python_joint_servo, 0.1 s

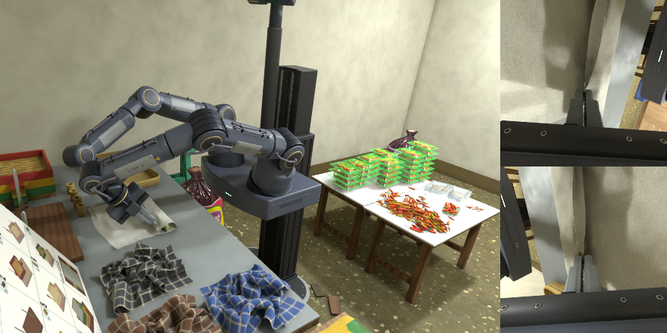R joints -10 76 15 44 -18 106 -62, 506 -40 818, -64 -2 -76, 76 2 -64, 2. L joints -2 69 14 52 -20 102 -66, 506 109 811, -64 -2 -77, -77 -2 64, 2. Torso joints 446. Base. Camera 837 997 1390, -57 -72 -39, -80 59 7
right.servo_j([-0.174, 1.320, 0.267, 0.763, -0.322, 1.857, -1.086])
right.gripper.move(0.002)
left.servo_j([-0.028, 1.209, 0.239, 0.912, -0.343, 1.785, -1.157])
left.gripper.move(0.002)
torso.move(0.446)
base.move(0.000, 0.000, 0.000)

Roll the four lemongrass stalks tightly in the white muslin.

right.servo_j([-0.175, 1.323, 0.267, 0.758, -0.323, 1.858, -1.087])
right.gripper.move(0.003)
left.servo_j([-0.028, 1.211, 0.239, 0.909, -0.344, 1.785, -1.158])
left.gripper.move(0.003)
